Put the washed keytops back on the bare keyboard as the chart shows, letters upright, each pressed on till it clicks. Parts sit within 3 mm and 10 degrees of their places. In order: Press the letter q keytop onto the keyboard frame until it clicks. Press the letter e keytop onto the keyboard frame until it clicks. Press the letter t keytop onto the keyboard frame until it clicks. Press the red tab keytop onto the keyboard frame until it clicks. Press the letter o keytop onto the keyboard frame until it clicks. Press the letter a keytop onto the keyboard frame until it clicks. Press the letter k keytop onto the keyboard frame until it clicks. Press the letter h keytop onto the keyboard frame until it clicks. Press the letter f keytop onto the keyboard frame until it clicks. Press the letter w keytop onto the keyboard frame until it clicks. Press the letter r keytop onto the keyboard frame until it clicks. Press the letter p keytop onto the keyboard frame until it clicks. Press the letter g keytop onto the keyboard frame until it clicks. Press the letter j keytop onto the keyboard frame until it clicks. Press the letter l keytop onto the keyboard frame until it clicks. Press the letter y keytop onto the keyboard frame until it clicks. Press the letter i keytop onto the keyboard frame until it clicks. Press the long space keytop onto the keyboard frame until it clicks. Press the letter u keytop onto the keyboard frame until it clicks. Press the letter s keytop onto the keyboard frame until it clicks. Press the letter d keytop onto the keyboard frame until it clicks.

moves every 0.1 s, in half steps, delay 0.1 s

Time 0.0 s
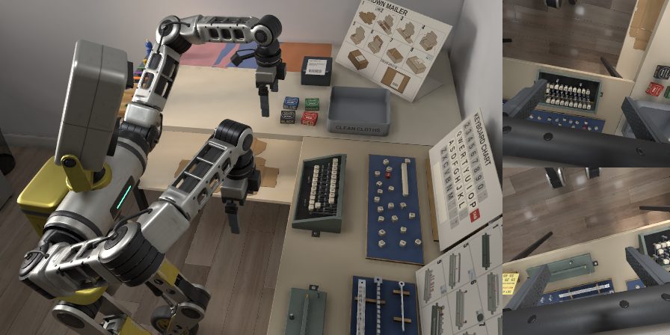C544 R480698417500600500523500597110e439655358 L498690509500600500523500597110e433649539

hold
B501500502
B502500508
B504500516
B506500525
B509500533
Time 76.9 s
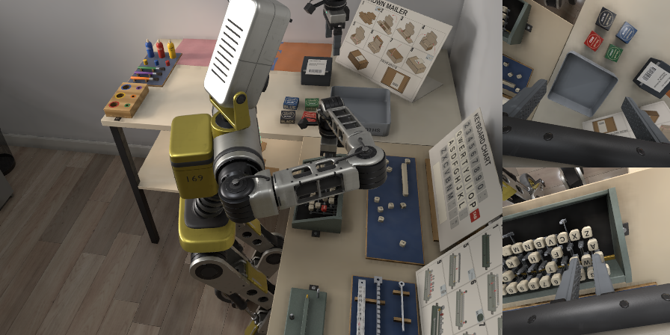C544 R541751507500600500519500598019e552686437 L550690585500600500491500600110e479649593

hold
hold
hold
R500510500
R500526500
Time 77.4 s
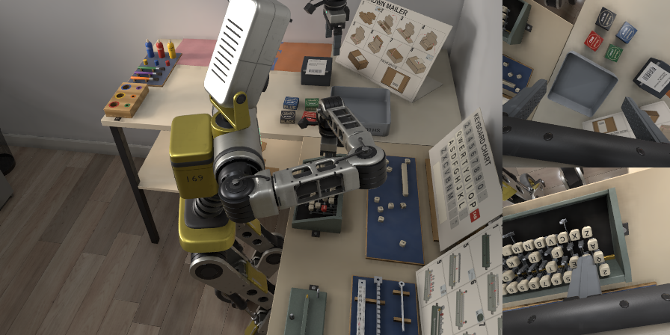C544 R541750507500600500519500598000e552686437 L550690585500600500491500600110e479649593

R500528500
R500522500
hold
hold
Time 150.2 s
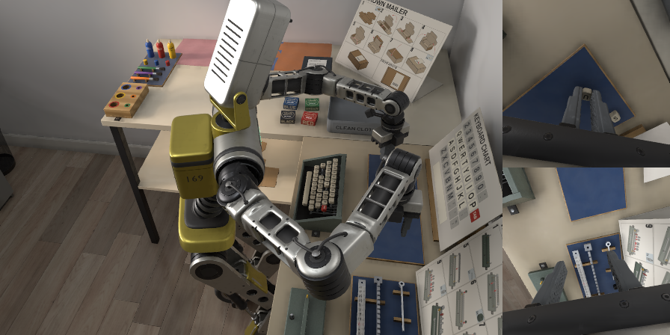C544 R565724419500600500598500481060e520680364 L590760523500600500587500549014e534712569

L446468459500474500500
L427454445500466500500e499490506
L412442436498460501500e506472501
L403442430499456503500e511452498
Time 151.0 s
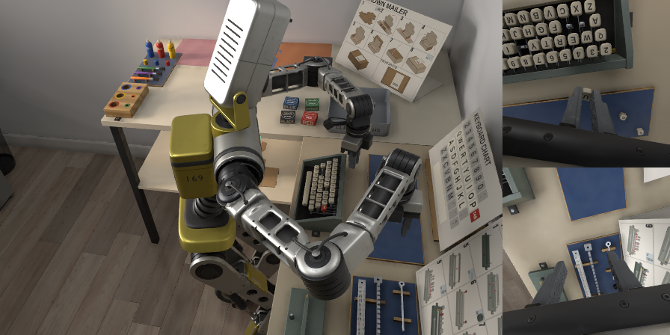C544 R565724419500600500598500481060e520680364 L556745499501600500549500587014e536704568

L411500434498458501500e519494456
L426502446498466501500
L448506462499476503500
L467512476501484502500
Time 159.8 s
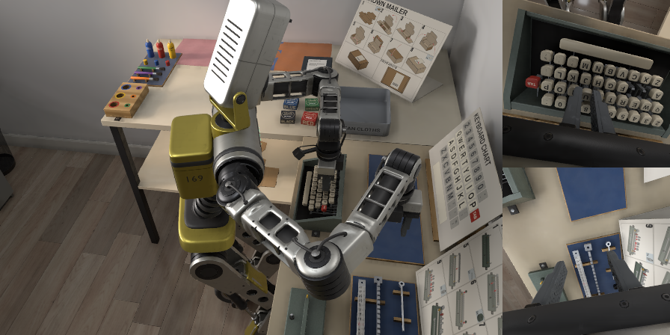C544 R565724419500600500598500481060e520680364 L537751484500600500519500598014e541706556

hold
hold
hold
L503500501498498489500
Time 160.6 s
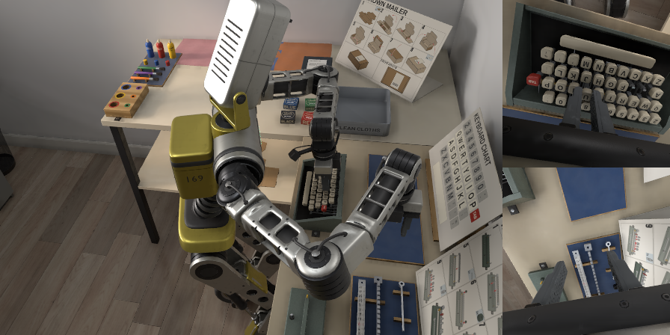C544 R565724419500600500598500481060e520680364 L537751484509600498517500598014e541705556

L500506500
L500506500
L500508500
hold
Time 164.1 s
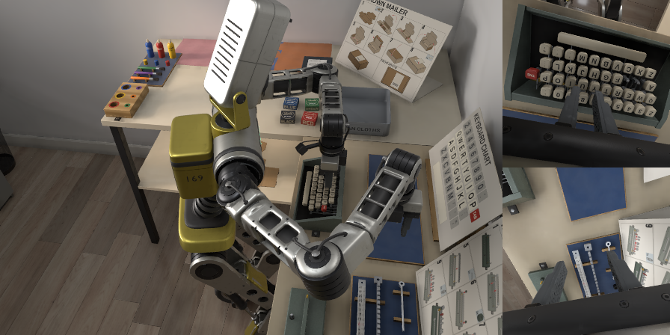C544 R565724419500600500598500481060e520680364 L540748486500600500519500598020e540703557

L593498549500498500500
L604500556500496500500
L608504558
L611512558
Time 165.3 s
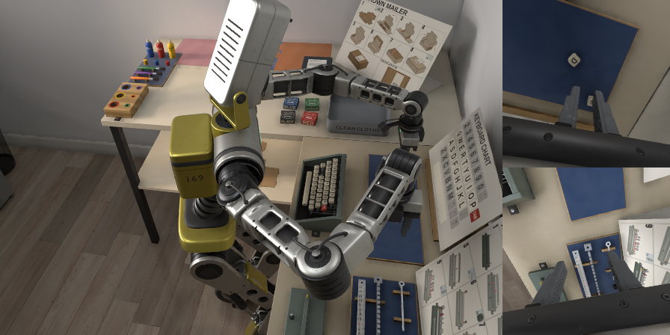C544 R566724419500600500598500481060e520680364 L604760520499600500513500599020e541704556

L527502511
L511502502
hold
L499500498500500500500
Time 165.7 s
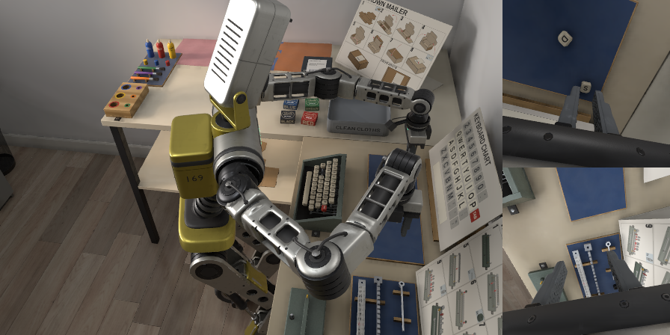C544 R565724419500600500598500481060e520680364 L609760523500600500512500599020e542703550

L500500500
hold
hold
L501514497
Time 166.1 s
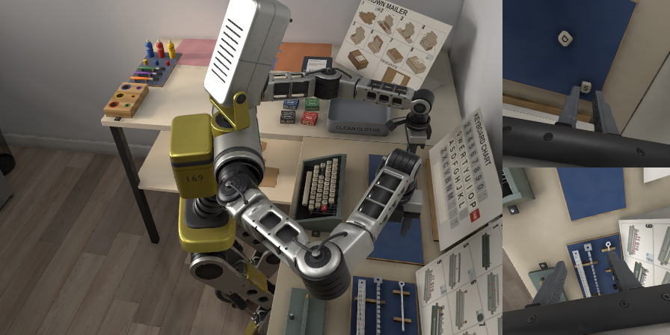C544 R566724419500600500598500481060e520680364 L609760523500600500512500599020e542703550

L501526497
L500524500500502500500
L500510500500502500480
hold
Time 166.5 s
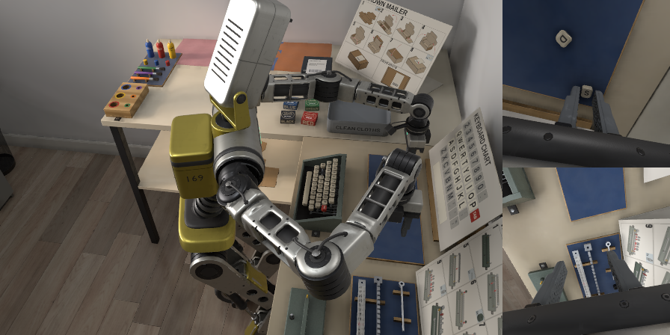C544 R566724419500600500598500481060e520680364 L609764522500600500512500599020e542705549

hold
hold
L500496500
L500484500
L500472500500502500500
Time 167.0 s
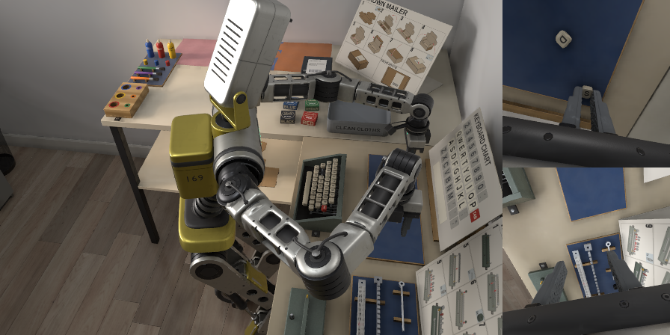C544 R566724419500600500598500481060e520680364 L609764522500600500513500599014e542705549

L489474498500516500500
L472484494500534500500
L453488490500558500500e486496555
L436484487498578501500e483494562
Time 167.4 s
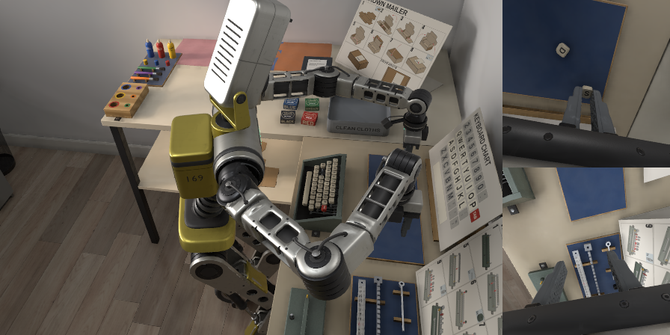C544 R566724419500600500598500481060e520680364 L605759521500600500530500595014e541704553

L425474485498594501500e480492561
L418466482500602500500e477488559
L416460482500606500500e478482550
L414462483501608502500e482486538
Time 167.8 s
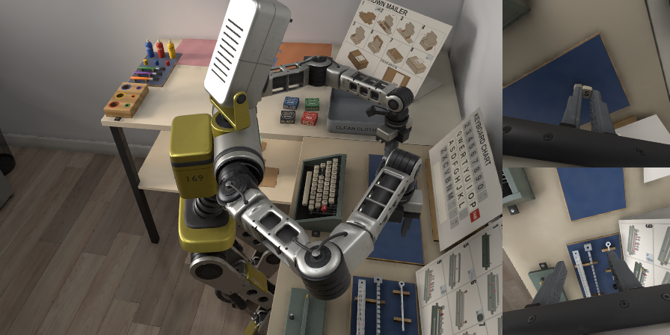C544 R566724419500600500598500481060e520680364 L589753518501600500584499554014e537702566

L416466482501608502500e483484533
L416470482501608502500
L416480482501608502500
L416488482499606503500
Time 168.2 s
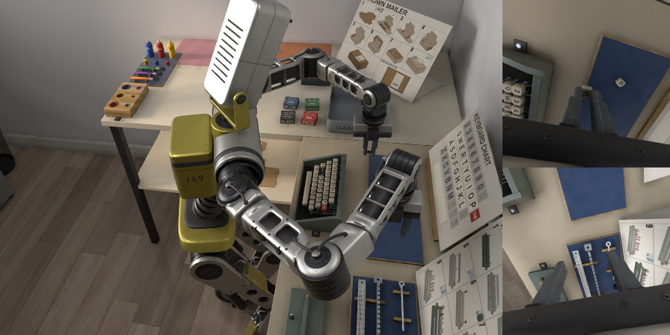C544 R565724419500600500598500481060e520680364 L571746514501600500598499478014e533699574

L416496482499606503500
L416498482501606502500
L416500482500606500500e494496506
L418502482500604500500
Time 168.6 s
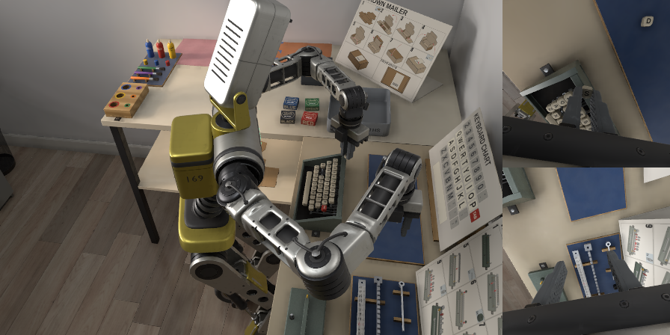C544 R566724419500600500598500481060e520680364 L553745510500600500553500416014e530699578

L427508484500594500500
L438514486501578502500
L457514490499556503500
L474516493499534503500
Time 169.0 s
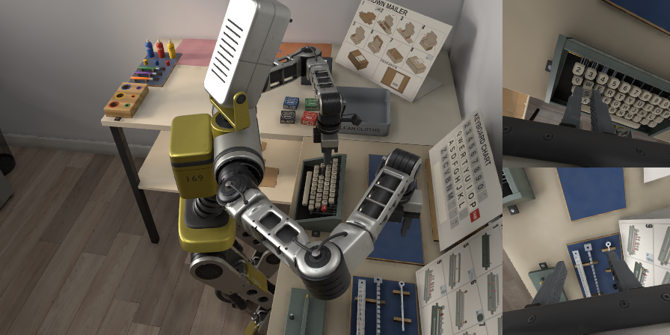C544 R565724419500600500598500481060e520680364 L539747507500600500492500400014e530700579

L489524498500516500500
L497530499
L500520500
L500508500
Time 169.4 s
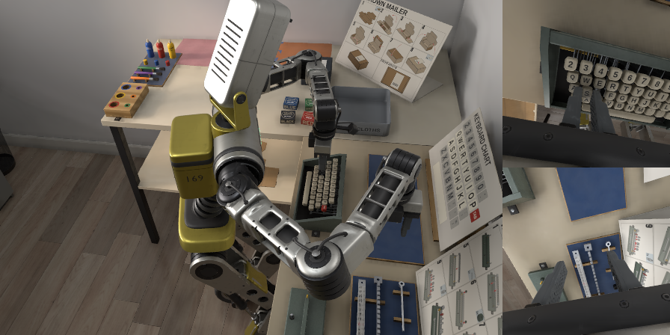C544 R565724419500600500598500481060e520680364 L536752507500600500481500402014e530703578

hold
hold
L498504501
L496506501
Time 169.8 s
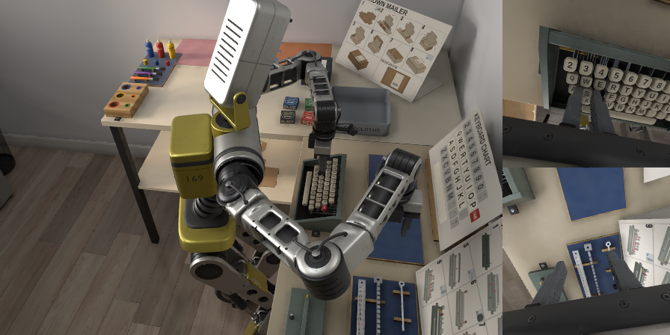C544 R565724419500600500598500481060e520680364 L536753507500600500482500402014e530703578

L497508499
L500508500
hold
hold
L500504500500500500510
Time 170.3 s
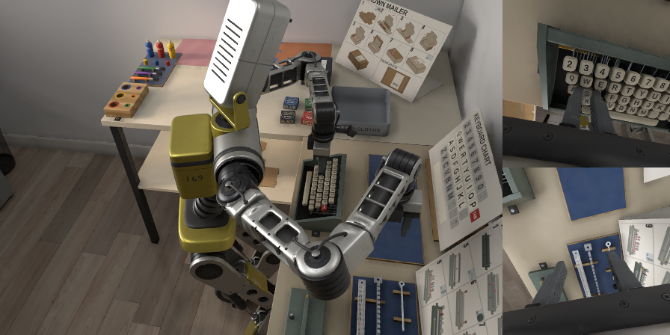C544 R565724419500600500598500481060e520680364 L536754507500600500482500402014e530704579

L500504500500500500505
hold
hold
L502500499
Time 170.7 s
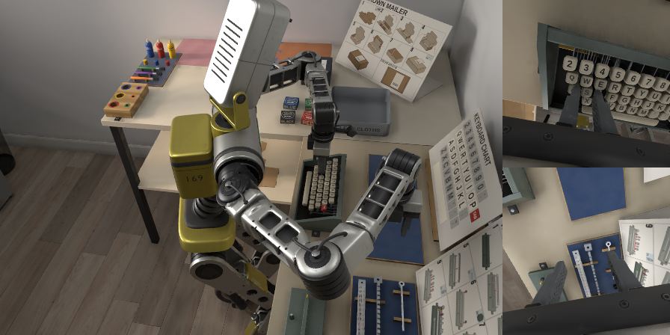C544 R565724419500600500598500481060e520680364 L536754507501600500482500402019e530704578

L502494499
L502490499498500501500
L500492500
L501496502
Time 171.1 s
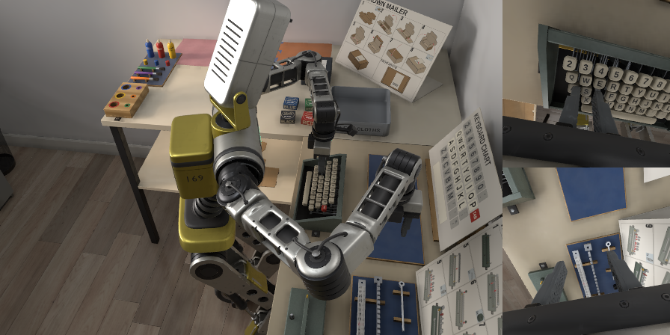C544 R565724419500600500598500481060e520680364 L536753507500600500482500402019e530703578

hold
L500500500500500500481
hold
hold
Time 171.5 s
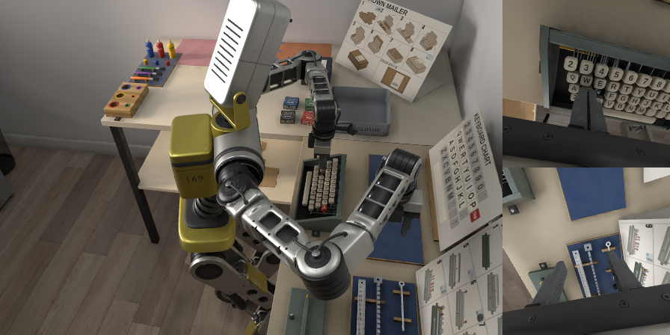C544 R565724419500600500598500481060e520680364 L536752507500600500482500402000e530703579

hold
L500508500
L500524500
L500528500
L500522500
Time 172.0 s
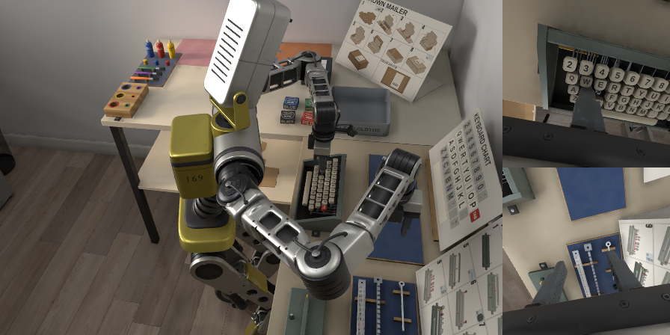C544 R565724419500600500598500481060e520680364 L536754507500600500481500402000e530704579

hold
hold
hold
hold
L500498500
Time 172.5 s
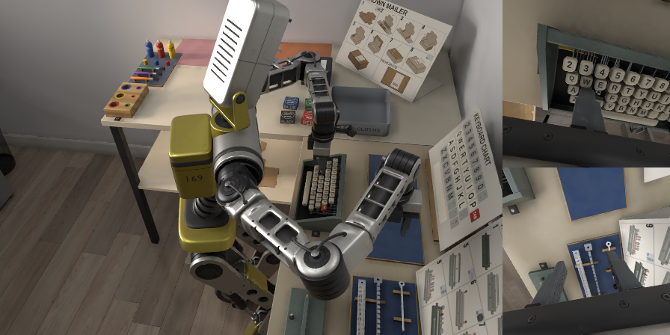C544 R565724419500600500598500481060e520680364 L536754507501600500481500402000e529704579

L503478501501498502520
L521466503500490500500
L541468504500478500500
L570480508500462500500e503482498
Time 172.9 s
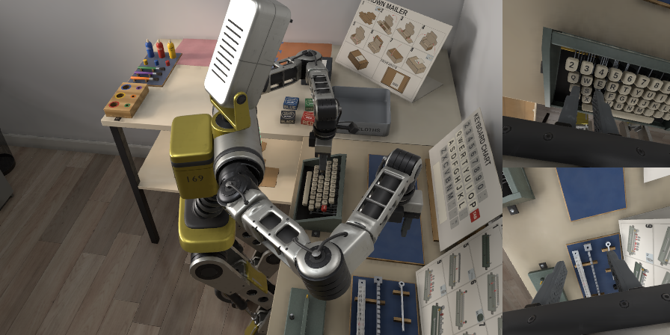C544 R565724419500600500598500481060e520680364 L538750507500600500484500401020e530702578

L593490510500448500500e508486490
L610496514500438500500e510494486
L621502516500434500500e514498478
L625526515499432498500e519506468
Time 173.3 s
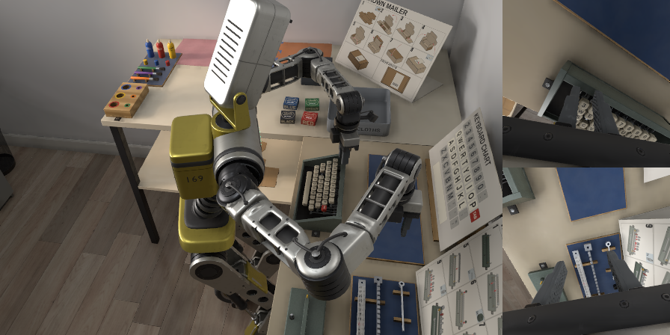C544 R565724419500600500598500481060e520680364 L556747509499600500520500402020e531700576

L624552514501432497500
L610560514502440499500
L592554511502450499500
L565534507501464497500
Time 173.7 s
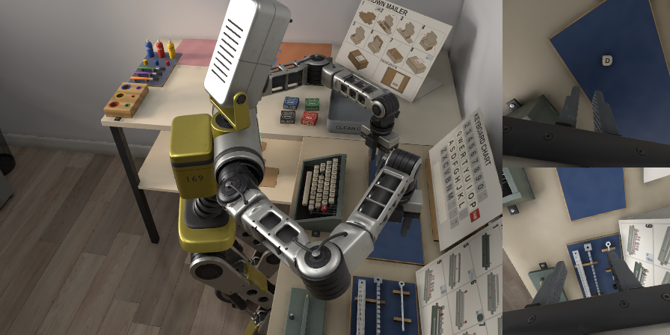C544 R566724419500600500598500481060e520680364 L581756512499600500563501422020e536703568

L541516504501478497500
L520504501499490498500
L507502500
hold
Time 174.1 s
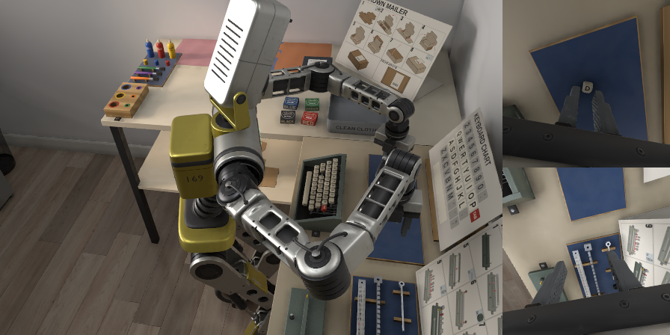C544 R565724419500600500598500481060e520680364 L591760513499600500576501435020e538705562

hold
L500514500
L500526500
L500522500
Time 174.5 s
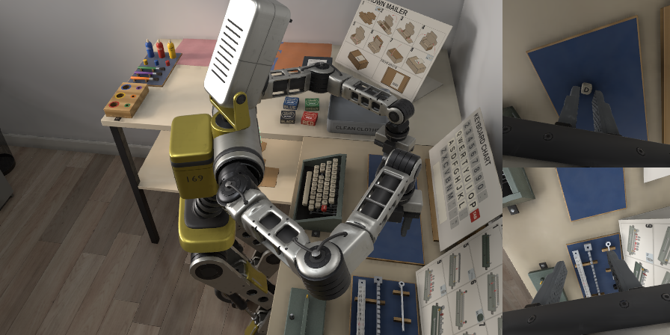C544 R565724419500600500598500481060e520680364 L591762513500600500576500435020e538705562

L500508500500500500480
hold
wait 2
L500498500
L500486500
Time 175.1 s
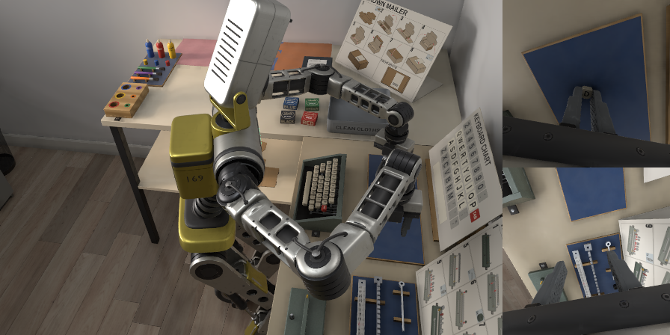C544 R565724419500600500598500481060e520680364 L591764513500600500576500435014e538707562

L497472499
L479470497500510500500
L458472492500524500500
L431456486500538500500e487476535
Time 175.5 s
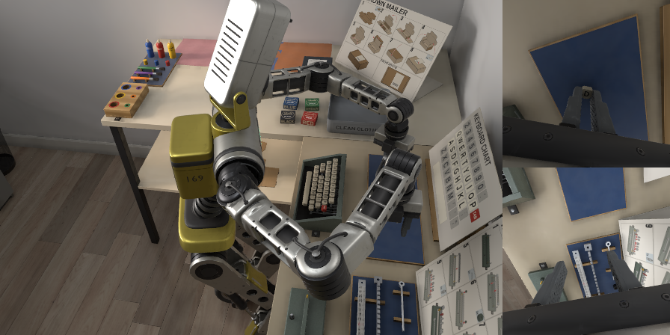C544 R566724419500600500598500481060e520680364 L590760513500600500574500433014e538705563

L406438481500550500500
L386440477500560500500
L375454475501566502500
L372474474501570502500
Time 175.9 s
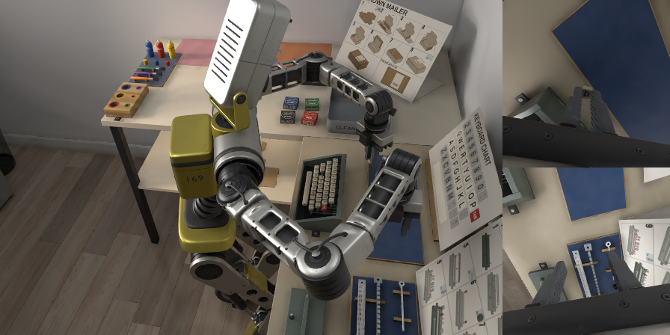C544 R565724419500600500598500481060e520680364 L571749509501600500547499412014e534700572

L375492475501568502500e493494512
Re496494498 L387506479499562503500
L406512481499552503500
L432514485499536503500
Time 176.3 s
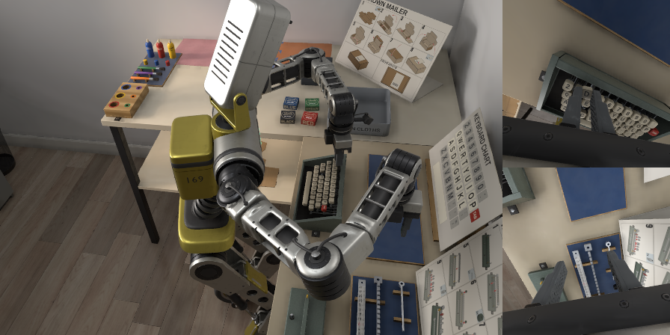C544 R565724419500600500598500481060e520680364 L546746504501600500501500400014e533699575

L457520490501522502500
L482526495501510502500
L494530499
L500522500
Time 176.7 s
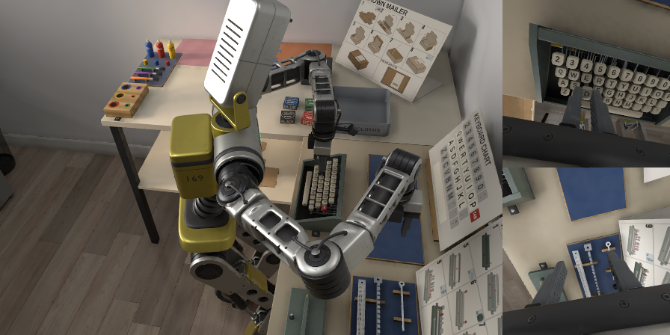C544 R566724419500600500598500481060e519679364 L535750502500600500482500402014e533701574

hold
hold
hold
L498504501
L497508499
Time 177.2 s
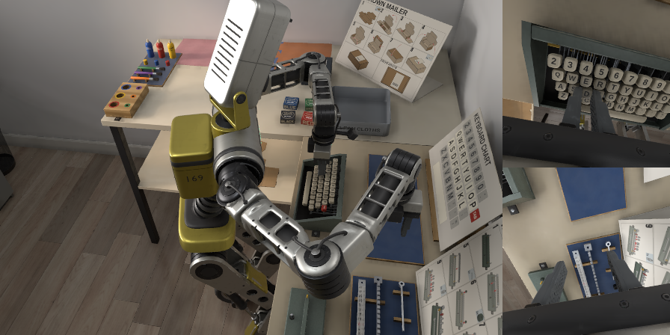C544 R565724419500600500598500481060e519679364 L535753502500600500482500402014e533703574

L497510499
L500508500
L500506500
hold
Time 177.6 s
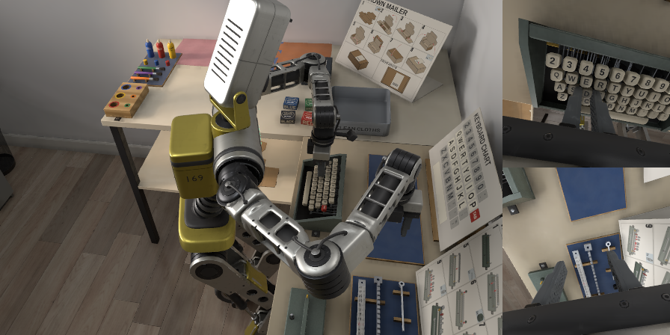C544 R565724419500600500598500481060e519679364 L535754502500600500482500402014e533703574

hold
L500506500500500500510
L500506500500500500505
hold
hold
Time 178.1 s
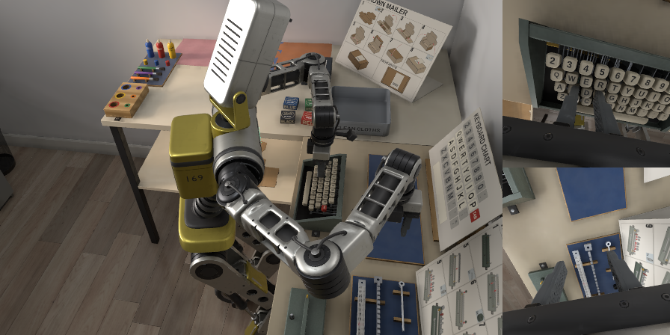C544 R565724419500600500598500481060e519679364 L535754502500600500482500402019e533703574

L500502500
L500494500
L500490500
L500492500
L500496500
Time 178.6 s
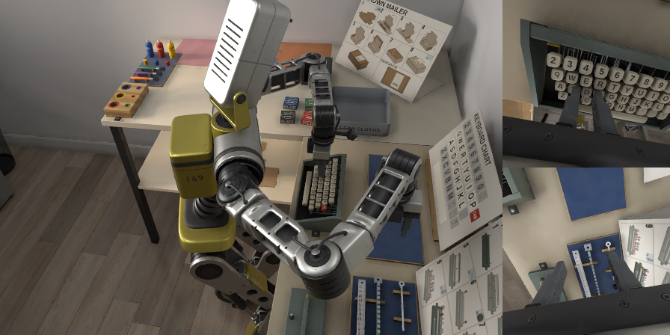C544 R566724419500600500598500481060e519679364 L535753502500600500482500402019e533703574

hold
L500498500500500500481
hold
hold
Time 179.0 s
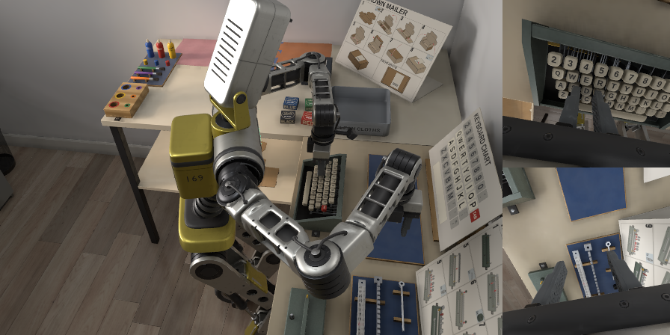C544 R566724419500600500598500481060e519679364 L535752502500600500482500402017e533702574

hold
L500510500
L500526500
L500530500
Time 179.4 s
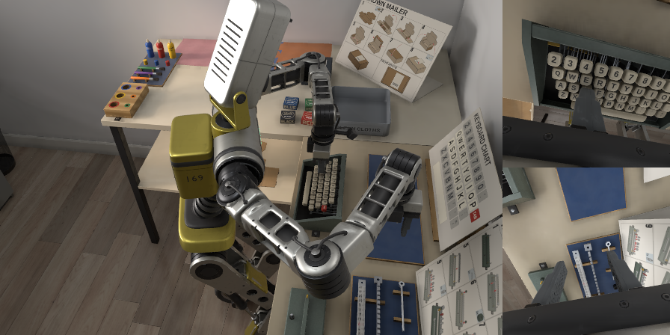C544 R565724419500600500598500481060e519679364 L535753502500600500482500402000e533703574

hold
hold
hold
hold
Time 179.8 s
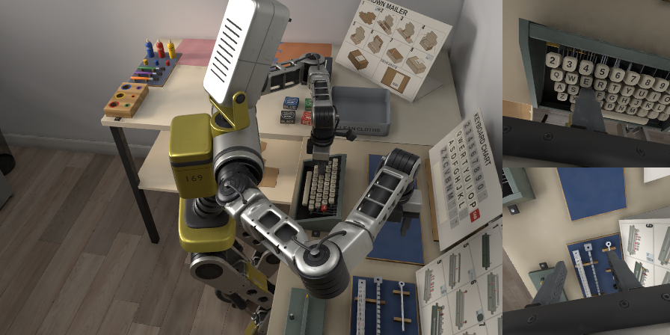C544 R565724419500600500598500481060e519679364 L535754502501600500482500402000e533703574

L500498500
L502474503
L511450512
L519434526500500500540
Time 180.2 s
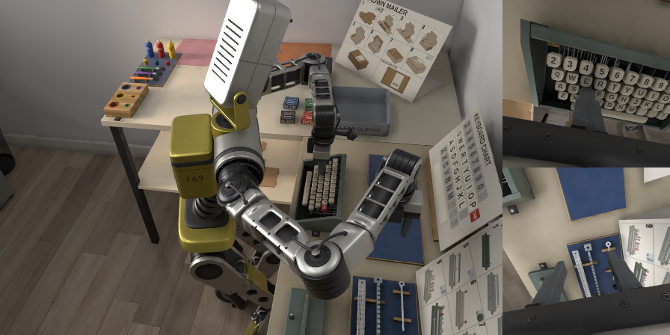C544 R566724419500600500598500481060e519679364 L535752502500600500482500402000e533702574

L534418544500500500540
L547404560500500500540
L555406572500500500540e462442544
L559418574500500500540e462446540
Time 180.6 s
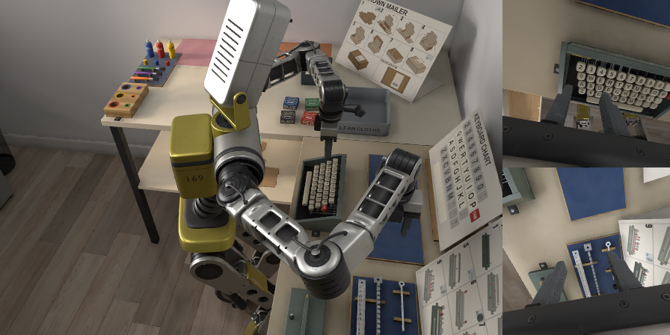C544 R566724419500600500598500481060e519679364 L542735511500600500482500402040e529694581

L555442569500500500540e466462532
L546468558e472470523
L532488541e479478516
L519494526e488492511
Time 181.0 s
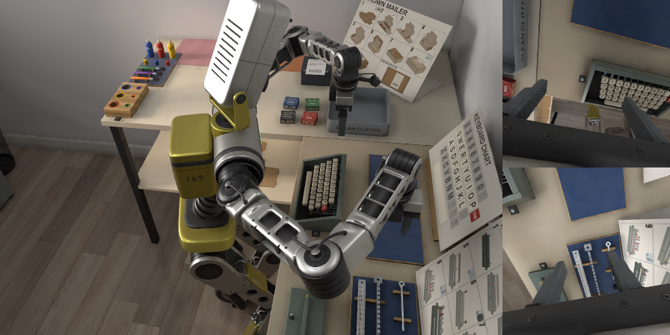C544 R566724419500600500598500481060e519679364 L553722525500600500482499402109e521685588

L508498512
hold
L500502500
hold
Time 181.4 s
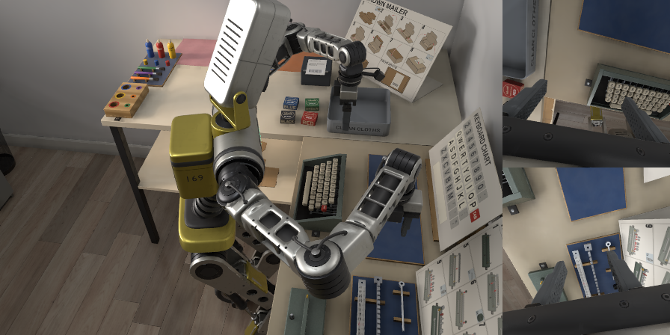C544 R565724419500600500598500481060e519679364 L556721529500600500482500402109e520684589

hold
hold
hold
hold
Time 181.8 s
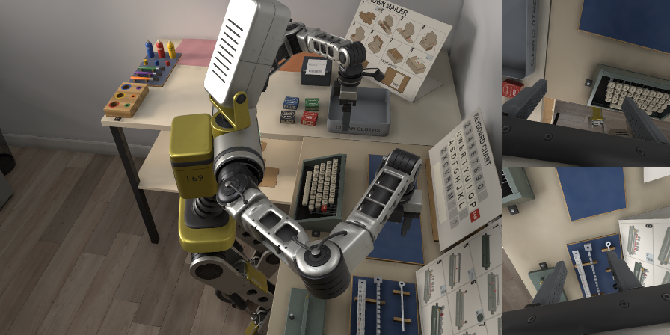C544 R565724419500600500598500481060e519679364 L556721529500600500482500402109e520684589

hold
hold
hold
hold
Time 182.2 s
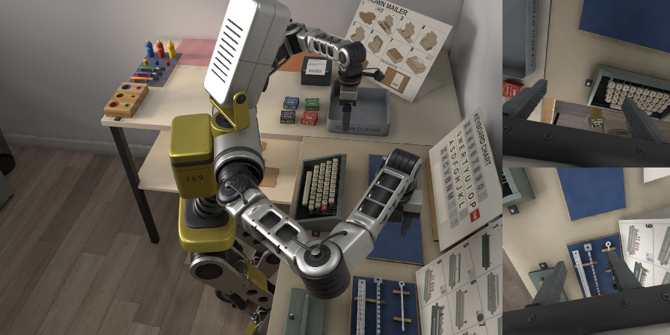C544 R565724419500600500598500481060e519679364 L556721529500600500482500402109e520684589

done
